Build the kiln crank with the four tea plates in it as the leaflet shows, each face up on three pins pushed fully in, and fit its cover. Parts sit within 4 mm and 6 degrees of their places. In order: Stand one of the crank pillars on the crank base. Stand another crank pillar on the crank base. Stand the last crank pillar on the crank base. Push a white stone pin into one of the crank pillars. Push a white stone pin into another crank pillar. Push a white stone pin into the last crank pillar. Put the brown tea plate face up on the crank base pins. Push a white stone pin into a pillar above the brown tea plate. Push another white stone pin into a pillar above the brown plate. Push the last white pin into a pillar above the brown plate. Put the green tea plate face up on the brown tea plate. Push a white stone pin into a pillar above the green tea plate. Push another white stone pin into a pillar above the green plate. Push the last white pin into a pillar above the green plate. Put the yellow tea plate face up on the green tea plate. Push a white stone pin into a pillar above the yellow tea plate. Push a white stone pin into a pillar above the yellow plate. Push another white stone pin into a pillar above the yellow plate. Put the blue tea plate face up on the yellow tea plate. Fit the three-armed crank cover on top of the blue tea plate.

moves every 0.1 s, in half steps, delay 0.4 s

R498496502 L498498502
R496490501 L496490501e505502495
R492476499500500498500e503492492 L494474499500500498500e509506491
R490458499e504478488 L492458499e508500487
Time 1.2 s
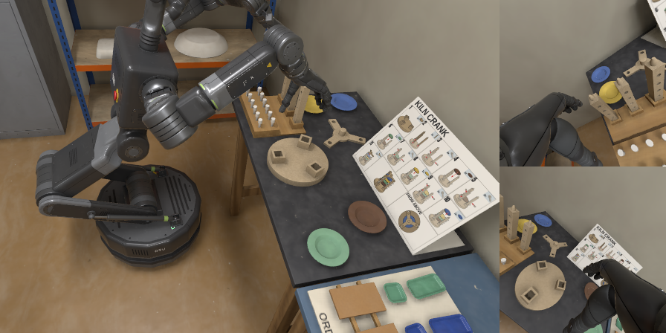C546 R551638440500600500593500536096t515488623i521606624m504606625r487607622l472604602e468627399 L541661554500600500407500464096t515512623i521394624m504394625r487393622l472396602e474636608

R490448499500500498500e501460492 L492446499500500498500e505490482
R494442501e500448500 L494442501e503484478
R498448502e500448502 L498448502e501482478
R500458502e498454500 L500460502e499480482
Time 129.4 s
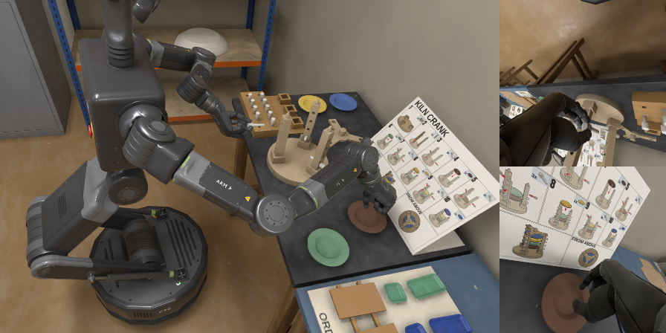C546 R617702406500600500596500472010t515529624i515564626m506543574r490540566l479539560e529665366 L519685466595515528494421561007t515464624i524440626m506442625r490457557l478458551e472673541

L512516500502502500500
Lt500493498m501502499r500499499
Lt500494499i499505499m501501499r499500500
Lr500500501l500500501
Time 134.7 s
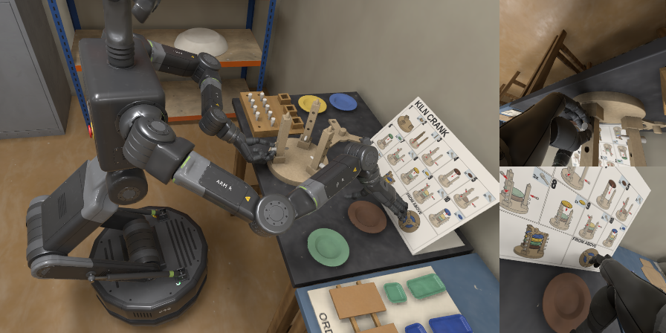C546 R617702406500600500596500472096t515466609i521627610m504628611r487629607l470623586e529666366 L540698458598499519490413548008t516464625i524440626m507441625r490458559l479459553e476675533

R498524500t500502501i500498502m500499500
R498514502t501500500i500502499m500500501
R498504502t500502501i501500500m500499501
R496500501500500500500t500504503i500498501m500498501
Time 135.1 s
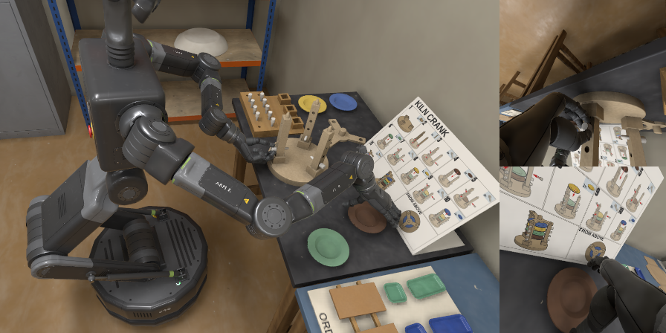C546 R617711406500600500596500472096t515471613i521621614m504623615r487623612l471618591e528669366 L540698458598499519490413549008t515464625i524441626m507441625r490458559l479459553e476675533

Rt500499500i501500500m500499500
R498496502t501500500i500499500
Rt500498498i500499501m500499501r500497502l500497503 Lt501495499i499504499
Rt500504502i500493505m500493505r500491506l500495505 L500498502t500498500i500501500
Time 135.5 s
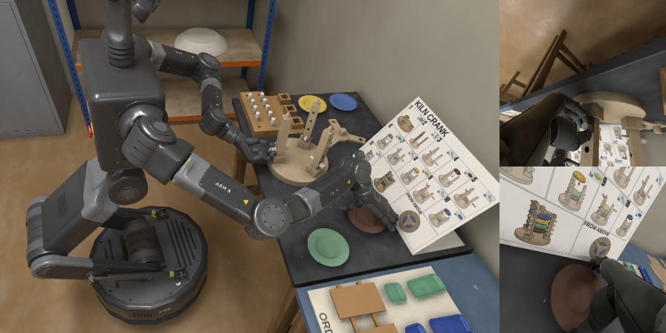C546 R617715406500600500596500472096t515471613i521622614m504622615r488623612l472617592e528671367 L540698458598499519490413549008t515464625i524440626m507441625r490458559l479459553e476675533

R498498502t499510507i500490507m500489508r500488508l500495505 Lt500501500i500499500m500499500
Rt500509506i500499501m500501500r500496503l500498502 Lt500501500m500498500
Rt500503501m500503497 Lt500502500i500498500m500497500
Rt501507501i499499499m500503496 L500498502t500502500i500497500m500497500
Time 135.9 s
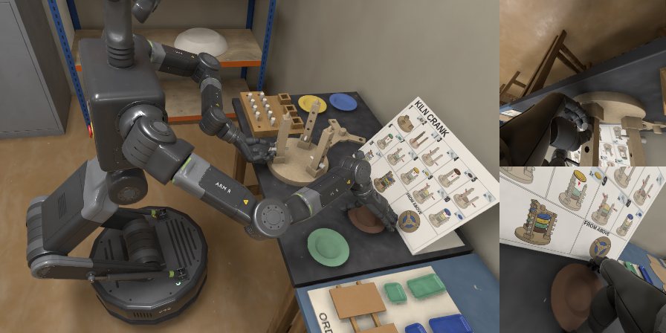C546 R617715406500600500596500472096t516472614i521620615m504621615r488622612l472617593e528671367 L540698458598499519490413549008t515464625i524440626m507441625r490458559l479459553e476675533

Rt501507501i499495501m500499499 Lt500506499i500493500m500495500r500500501l500500501
R498498500t500506502i500492503m500496502l500499500 Lt500505499r500500503l500501504
Rt499506502i500491504r500497501l500497502 Lt500503499i500492500m500498500r500500504
Rt499507503i500491504 L492498499i500492501l500500503
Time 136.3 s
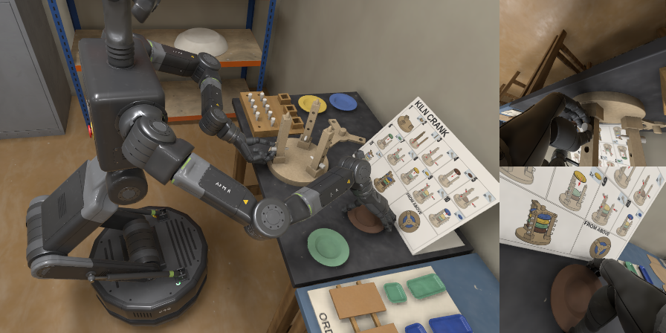C546 R616715406500600500596500472096t515478618i521617618m504617618r488614618l472612597e528671367 L540698458598499519490413549012t515466625i524440626m507440625r490458559l479459553e476675533

Rt500509503m500498501r500497502 L484498496i500492501r500500502l500500502
Ri500492504l500499501 L470498496498500502500i500492501r500500502l500500502
R498496502 L462492501498498502500i500495501
R498490502i499490504m500498501 L459482516491494509500i500503500r500500502l500500501
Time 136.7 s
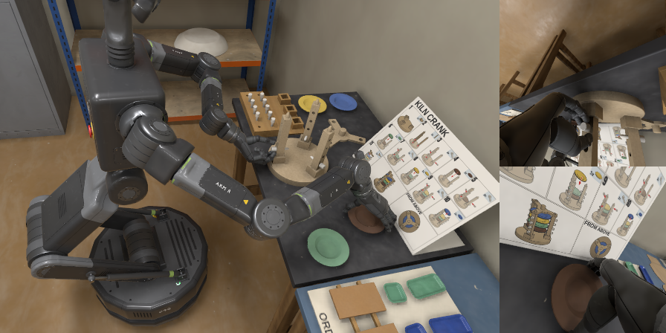C546 R617715406500600500596500472096t515480618i521615618m504615619r487614617l472611598e528671367 L540698458598499519490413548020t515471624i524438624m507435625r490458561l479460556e476674533

R498480502 L460472537483488520500i500505500r500501501
R497460506 L468462570473478534500i500505500l501500501
R496440512500498500500e508474497 L478456598463470545500r500501501
R494418525500492500500 L485458617456466552500l500501501
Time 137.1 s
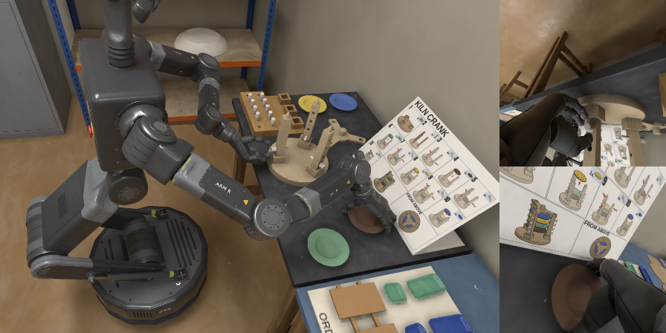C546 R617715406500600500596500472096t515481619i522616618m504615619r488612619l472609599e528671367 L535697458598500519490413549024t515471624i523430625m507435625r490458564l478460558e476675533

R490402539500488500500 L490464624454464554500
R486392557500484500500 L493470630451462558500
R480390568500478500500t499507502i500489504 L495476631451462558500
R473388575500474500500 L495482635451462558500
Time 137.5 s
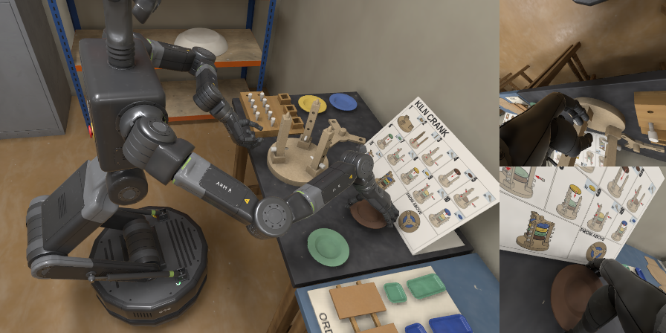C546 R616708407500600500596500473096t515482619i521616618m504615619r487612619l472609599e529668366 L528692472591528531501424565021t515471624i523435625m507435625r490459565l479460559e470673544

R465390574500474500500e518454533 L495490635451464558500
R457394577500472500500e516454533 L495500633452464556500
R448400579500468500500e515456536 L494510624456466552500
R438410580500466500500 L496520600466472542500
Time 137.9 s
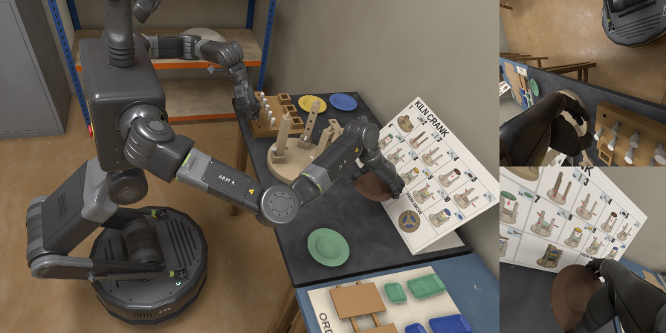C546 R614686418500600500599500485096t515482619i521616618m504615619r487612619l472609599e533660371 L525687499560573533507454588021t515471624i523435625m507435625r490460566l478461560e457667559

R430416579500464500500t499506502i499488504 L498524572476480529500
R417432575500462500500 L497530538485488518500
R405448569500460502500 L498532514
R398472560500460502500 L497528504
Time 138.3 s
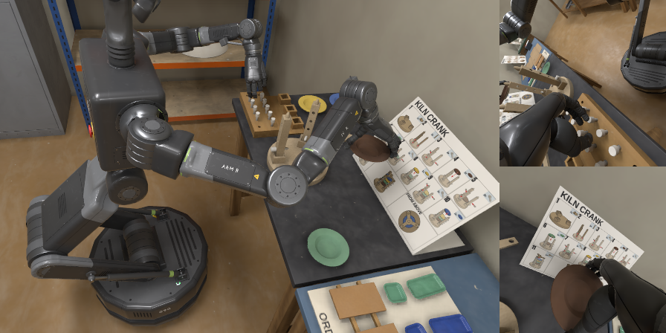C546 R605664435500600500600500507096t515482619i522615618m504615620r487612619l472609599e536650378 L523689527516598512494489599021t515471624i523435625m507435625r490460566l478461560e449665565

R395492554502462500500 L498524500502500500500
R408514539502468502500e498520498 L498518498
R428524522500476502500 L500510498
R456524510500486502500
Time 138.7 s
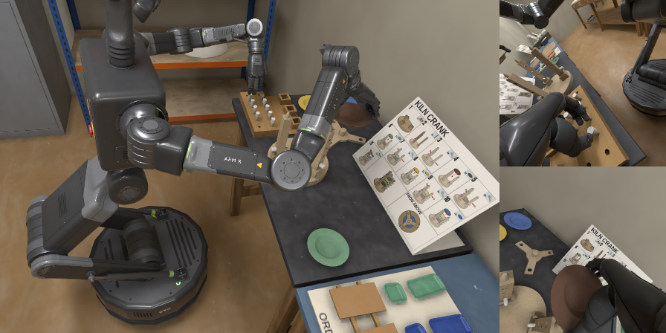C546 R588649452500600499594500535096t515481619i522615619m504615620r487612619l472609599e538646385 L522695537500600499485501599021t515471624i523435625m507435625r490460566l478461560e448667565

R479518505
R492508501
hold
hold
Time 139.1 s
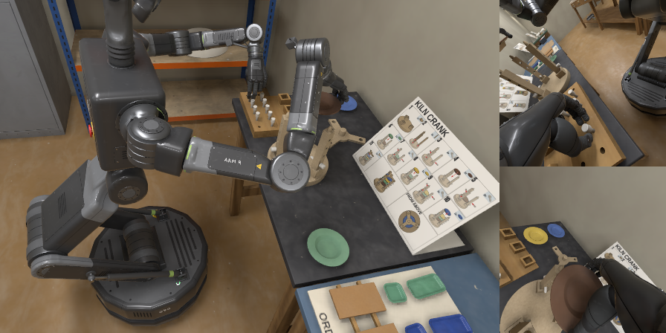C546 R568651461501600500582500557096t515481619i522615619m504615620r487612619l472609599e538649385 L522699537500600500485500599021t515471624i523435625m507435625r490460566l478461560e448668564

Rt500507502m501499500 Lm499499500
hold
hold
R500498498
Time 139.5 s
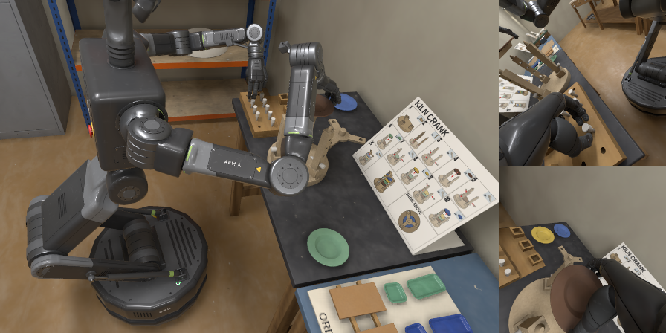C546 R565653462500600500581500558096t515481619i522614619m504615620r487612619l472609599e537651385 L522699537500600500485500599021t515471624i523435625m507436625r490460566l478461560e448668564

Lm500500501
hold
hold
R498500498502500500500 Lm501500500
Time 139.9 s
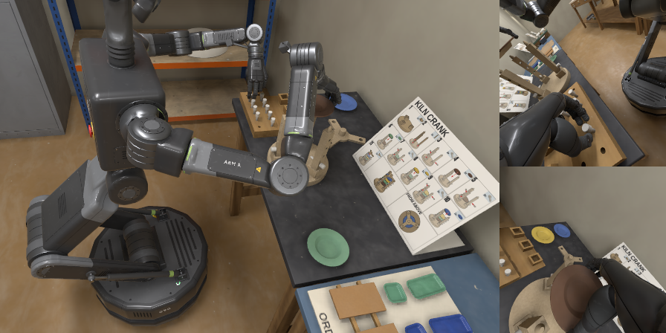C546 R565653462500600500581500558096t515481619i522615619m505615620r487612619l472609599e537651385 L522700537500600500485500599021t515471624i523435625m506435625r490460566l478461560e448668564

R498506498
R500514498504500501500
R501524496504500501500
R499532496504500501500 Lm500499500
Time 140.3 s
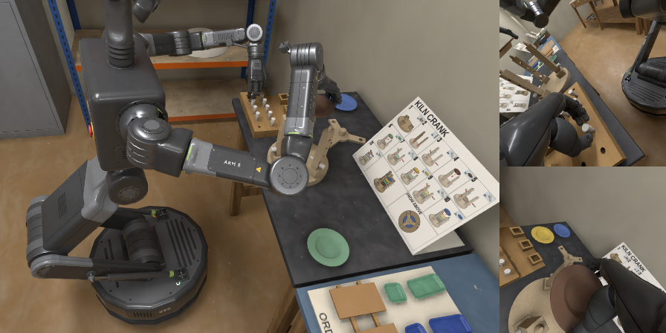C546 R566654462500600500581500558096t515481619i522615619m505615620r487612619l472609599e537651384 L522699537500600500485500599021t515471624i523435625m506435626r490460566l478461560e448668564

R498538498t501506502m499499500
R498546498
R498554500
R498560500
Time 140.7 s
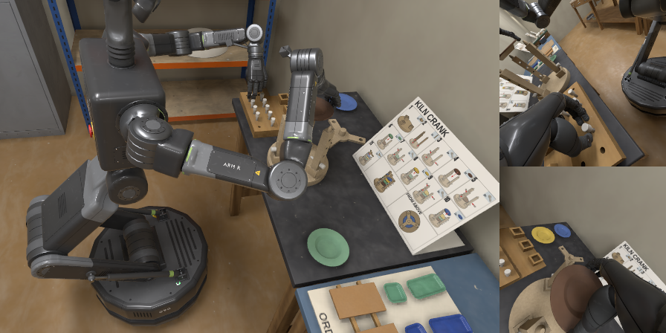C546 R566657462499600502581499558096t515481619i522615619m505615620r487612619l472609599e537654383 L522700538500600500485500599021t515471624i523435625m507436625r490460566l478461560e448668564

R498564498
R498566498
R498564500
R498562500
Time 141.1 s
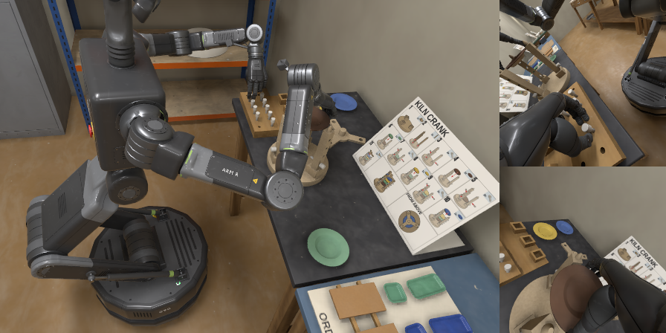C546 R566668462499600503581499558096t516481619i522614619m504615619r487612619l472609599e535660379 L522700537500600500485500599021t515471624i523435625m507435625r490460566l478461560e448668564

R498562498
R498552498
R498540500
R498526500t499507502i499489504m501500500
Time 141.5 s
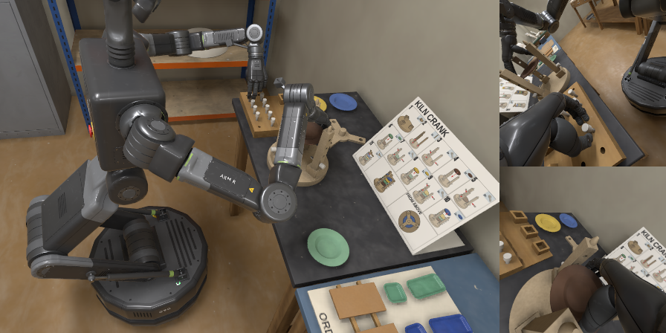C546 R566682462499600503581499558096t516481619i522614619m504615619r487612619l472609599e532668376 L522700537500600500485500599021t515471624i523435625m507435625r490460566l478461560e448668564

R498516500
R498508500e499498496
R498504498
hold
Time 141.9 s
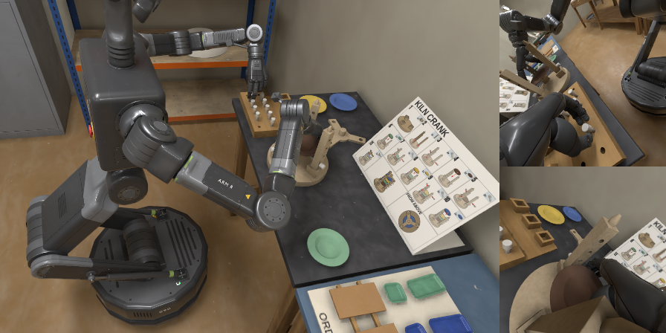C546 R566695462499600503581499558096t516481619i522614619m504615619r487612619l472609599e529674374 L522700537500600500485500599021t515471624i523435625m507435625r490460566l478461560e448668564

hold
hold
R498498500t499503501i499494502 L498500500t500496501i500505500m500505500
R498500500t501500500i500500501
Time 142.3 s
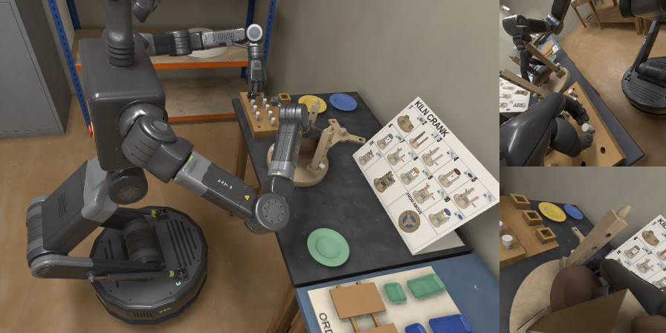C546 R566698462499600503581499558096t515481619i522615619m504615619r487612619l472609599e528674373 L522700537500600500485500599021t515471624i523435625m507435625r490460566l478461560e448668564

Rt500499499i500501499m500501499r500501499l500501499 Lt500496500i500506500m500506500
Rt500498499i500501499m500502499r500502499l500502498 L498498500t500494500i500506500m500506500
Rt499498499i500501498m500503498r500503498l500503498 Lt500494500i500506500m500506500
Rt502497499i500503498m500503498r500504498l500503498 Lt500499499i500503499m500501499
R498494500t501496498i500504497m500503498r500504498l500503498 Lt500494497m499502498r500500499l501500499
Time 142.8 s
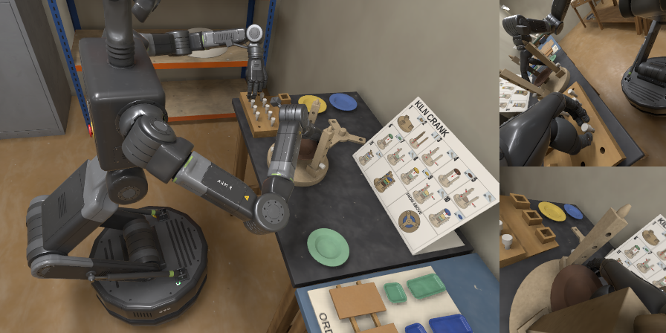C546 R566698462499600503581499558096t515480619i521616618m504616619r487612619l472609599e528675373 L522700537500600500485500599015t515469625i523439626m507438626r490460566l478461560e448668564

R498486500t501496497i500502499r500506496l500505496 Lt501489496i499504498m499504497r500500497l501500497
R498472498t498497497r500506495 L498492500
R498458498t499498498l500504496 L498484498t501491498r500500497l501500497
R498442500i499500500m500501500 L498472498r500500497l501499497
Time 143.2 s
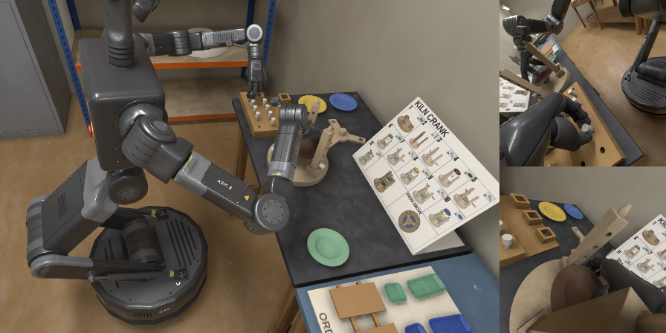C546 R566698462499600503581499558096t515478617i522618616m504619617r487615617l471612597e528675373 L522700538500600500485500599010t515468626i524443626m507442626r490460566l478461560e448668564

R498426500 L498464500
R498414500 L498456500i499505498m500504499r500500497l500500498
R498408500 L498456498l500500498
R498404500 L498464498r499500497l500500498
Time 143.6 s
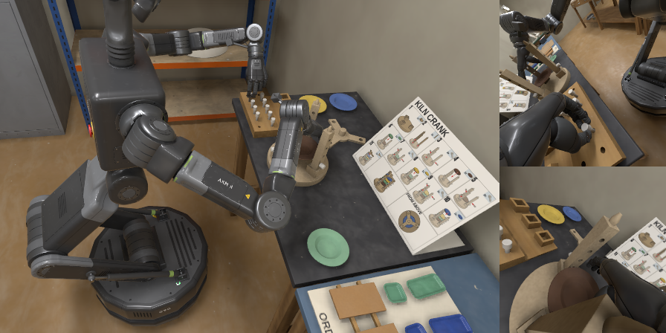C546 R566693462499600503581499558096t515474615i522620615m504620616r487621612l472616593e529672374 L522699538500600500485500599008t515466624i524443626m506442625r491460563l479461557e448668564

R498404498 L498476498
R498414498 L498488500
R498426498 Lr500499499l500499499
R498446500
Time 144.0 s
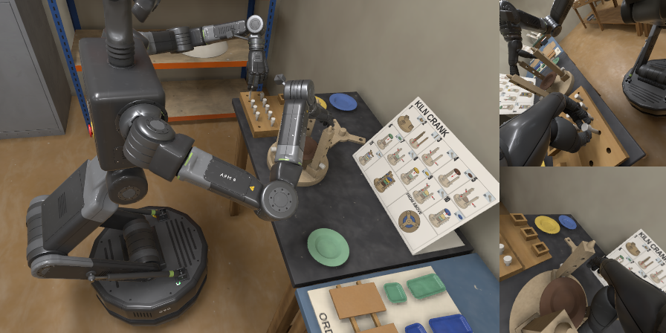C546 R566675462499600503581499558096t515474614i521620615m504621616r487622612l472616594e533665378 L522690538500600500485500599008t515466624i524443625m506443625r491460559l479461554e449665565

R498468500
R498484498 Lr500499499l500499499
hold
hold
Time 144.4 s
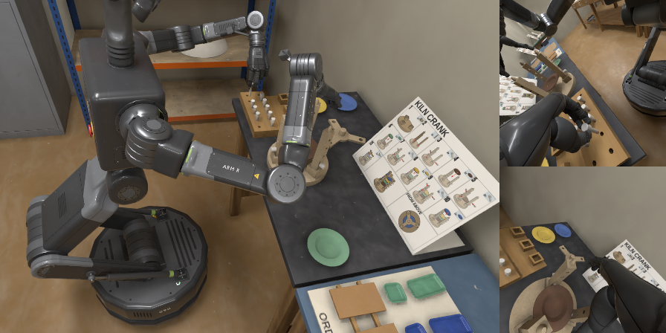C546 R566657462499600503581499558096t515474614i521620615m504621616r487622612l472616594e536655383 L522688538500600500485500599008t515466624i524443625m506443625r490460557l479460552e450663565

Lr500498499
R498498500
hold
hold
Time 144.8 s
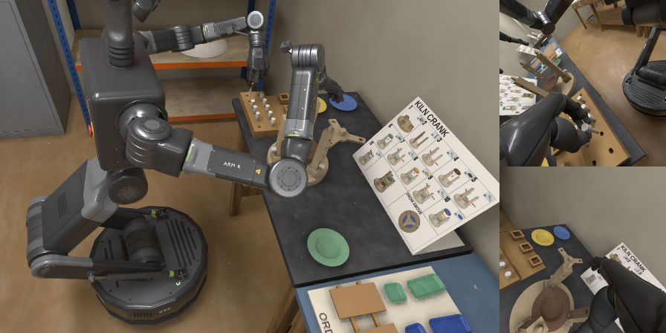C546 R566653462499600503581499558096t515474614i521620615m504621616r487622612l472616594e537652384 L522688538500600500485500599008t515466624i524443625m506443625r490458556l478459551e450663565

Rt500502502i501497503m500498501r500491504l499502499
Rt501507505i502492506m501493504r500459505l501481511
Rt499512508i503493506m502488508r501426480l504442508
Rt498512506i502489506m502488507r502433455l507427480
Rt501508504m501492505r500464457l506448456
Rt501504502m500496502r501492474l503481463
Rt501501501i500498501r501499491
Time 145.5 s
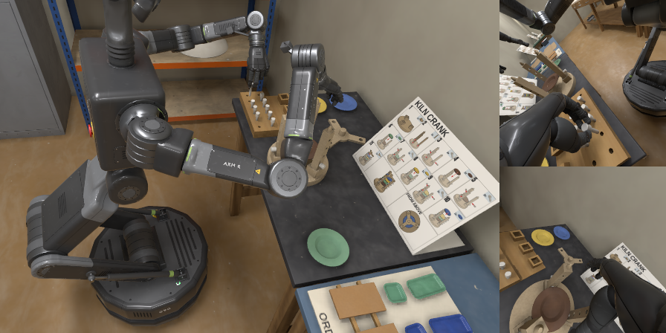C546 R566653462499600503581499558096t515478618i522615619m505617619r488593618l472604601e537652384 L522688538500600500485500599008t515466624i524443625m506443625r490457556l478459551e450663565

Rr501500495
Rl501500498
Rr500500498 L499494496
Rl500500498 L494486487503504496500
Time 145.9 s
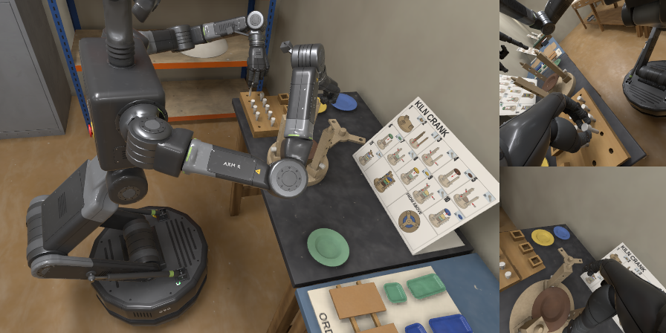C546 R566653462499600503581499558096t515488623i524607624m506607625r490540570l479538564e537652384 L522688538500600500485500599008t515466624i524443625m506443625r490457556l478459551e450663565

L485476476509508491500e491488509
L474458456519514482500
Rl500501499 L463440434526520475500
L458432413533528468500
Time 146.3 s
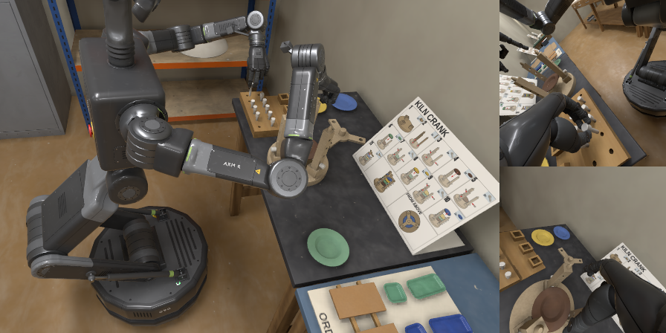C546 R566653462499600503581499558096t515488623i524606624m506607625r490540566l479538561e537652384 L522687537500600500485500599008t515466624i524443625m506443625r490457556l478459551e450663565

L458434399540534463500
L464446388544538458500
L471462381547540454500
L480480374549544452500
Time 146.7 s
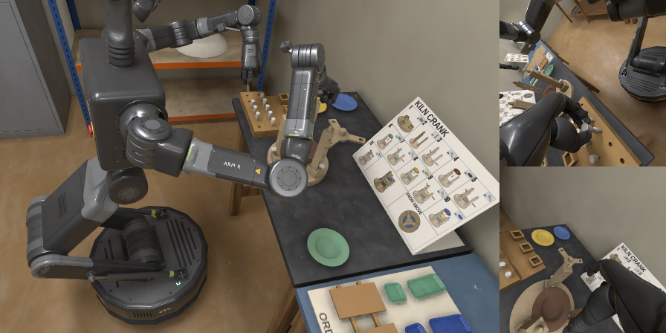C546 R566653462499600503581499558096t515488623i524606624m506607625r490540566l479539560e537652384 L517677527517597515497485599008t515466624i524443625m506443625r490457556l478459551e447660567

L490498373551544451500
L501516377551544451500
L509534380549544452500e585456415
Re501494496 L520552392547540456500e573464411
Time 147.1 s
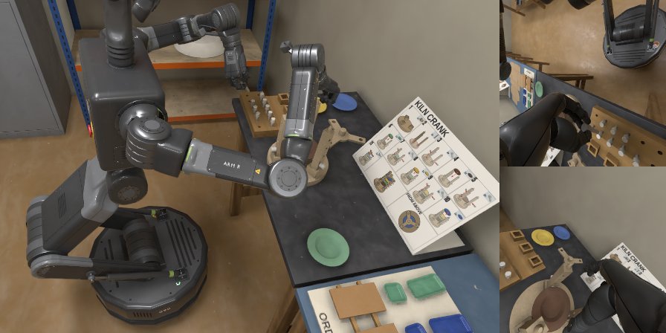C546 R566653462499600503581499558096t515488623i524606624m506607625r490540566l478539560e537652384 L511666502554576536513450586008t515466624i524443625m506443625r490457556l478459551e456653564

L530564403542538460500
L536572418535532465500
L538572435530526472500
L536562457521518481500e516536458
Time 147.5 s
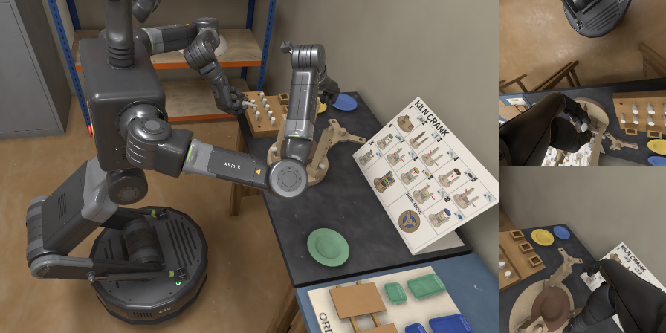C546 R566653462499600503581499558096t515488623i524606624m506607625r490540566l478539560e537652384 L514670476587535535512417554008t515466624i524443625m506443625r490457556l478459551e476646547

L532548476512512488500e505534480
L519530493505506495500
L510514501
L505504505
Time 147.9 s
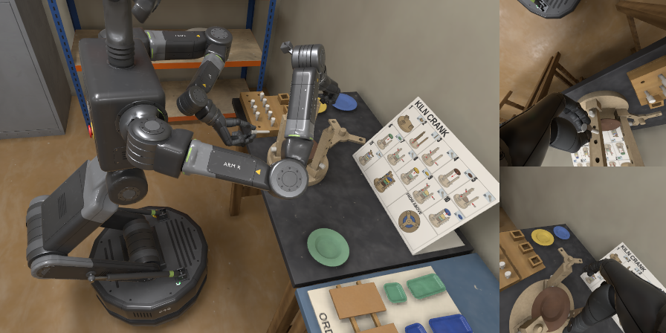C546 R566653462499600503581499558096t515488623i524606624m506607625r490540566l478539560e537651384 L522684458598504519499404529008t515466624i524443625m506443625r490457556l478459551e487647528

hold
hold
hold
L500498502500502500500
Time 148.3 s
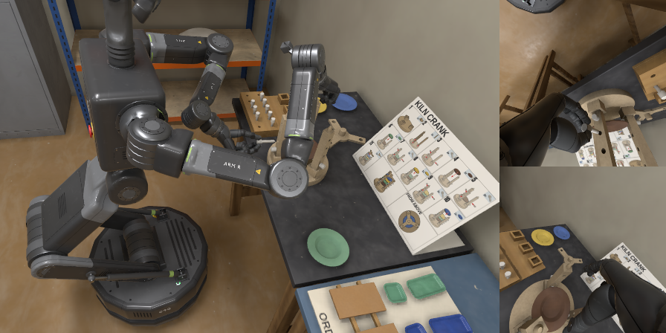C546 R566653462499600503581499558096t515488623i524606624m506607625r490540566l478539560e537651384 L526690456599500515496403526008t515466624i524443625m506443625r490457556l478459551e488651525

L502498502
L506496503500504500500
L510496503
L516496504500502500500
L521496505
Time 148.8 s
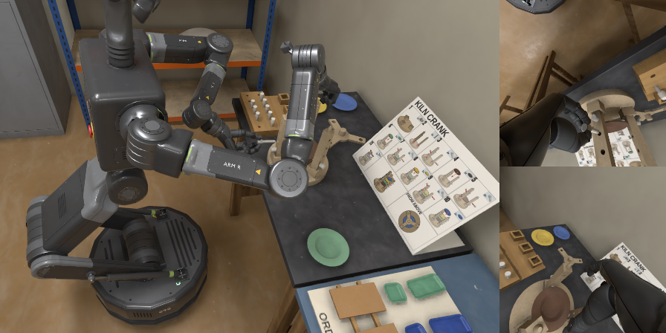C546 R566653462499600503581499558096t515488623i524606624m506607625r490540566l478539560e537651384 L527690456599500515496403526008t515466624i524443625m506443625r490457556l478459551e487651526

L527498506
L529498506
L531498507
L529496506
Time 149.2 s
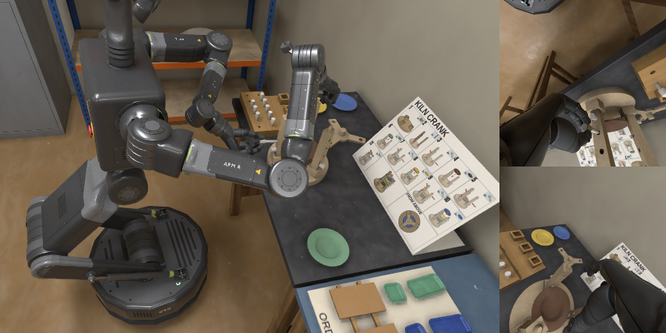C546 R566653462499600503581499558096t515488623i524606624m506607625r490540566l478539560e537651384 L529689456599500513497403526008t515466624i524443625m506443625r490457556l478459551e487650528

L521496505
L512498504
hold
hold
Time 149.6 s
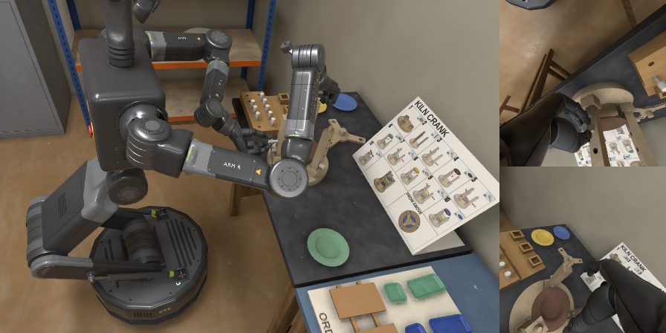C546 R566653462499600503581499558096t515488623i524606624m506607625r490540566l478539560e537651384 L536689458599500513497403526008t515466624i524443625m506443625r490457556l478459551e486649529

hold
Re499490490
Re499470476
Re500458472
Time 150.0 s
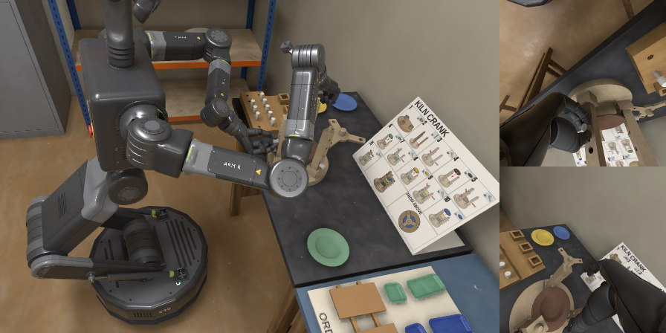C546 R566653462499600503581499558096t515488623i524606624m506607625r490540566l478539560e537651384 L540689458599500513497403526008t515466624i524443625m506443625r490457556l478459551e486649529

Re498454471
Re496452473
Re494454471
Re493454477
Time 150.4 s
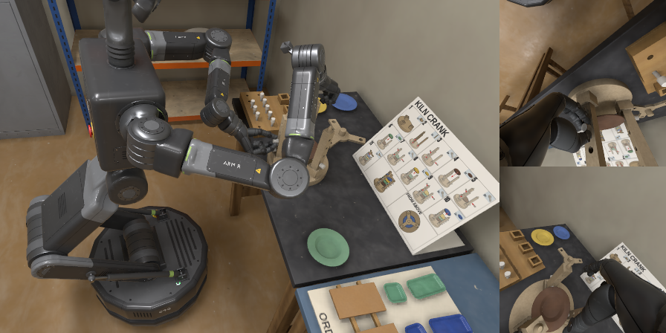C546 R566653462499600503581499558096t515488623i524606624m506607625r490540566l478539560e537648381 L540689458599500513497403526008t515466624i524443625m506443625r490457556l478459551e486649529

hold
hold
hold
hold
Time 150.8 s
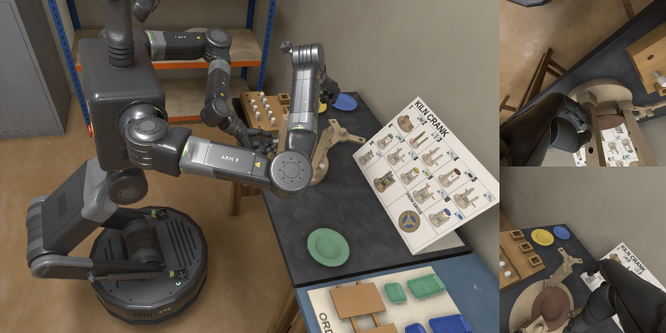C546 R566653462499600503581499558096t515488623i524606624m506607625r490540566l478539560e536638375 L540689458599500513497403526008t515466624i524443625m506443625r490457556l478459551e486649529

Rt500506501i500496501m500495500 Lt501495499i499503499m500502499
Rt500512501i500490501m500490500 L500498500t500499500i500501500m500501500
Rt500515501i500488501m500488500 Lt500501500i500499500m500499500
Ri500488500m500488500 Lt500501500i500498500m500498500
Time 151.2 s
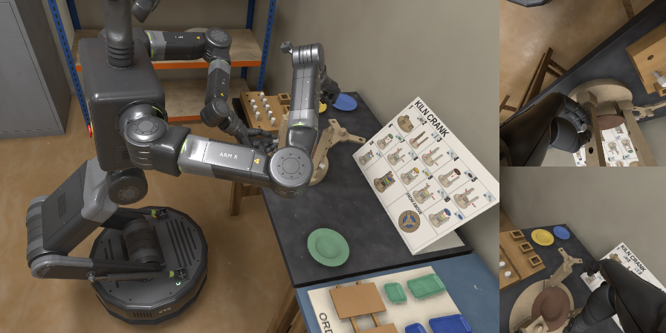C546 R566653462499600503581499558096t515488623i524606624m506607625r490540566l478539560e536635374 L540689458599500513497403526008t515466624i524443625m506443625r490457556l478459551e486649529

Ri500489500m500488500 Lt500502500i500497500m500497500
Ri500489500m500488500 Lt500502500i500497500m500497500
Rt500501498i500489500m500488500 Lt500505500i500495500m500495500r500502502l500501501
Rt500507500i500489500m500488500 Lt500504500r500501504l500501503
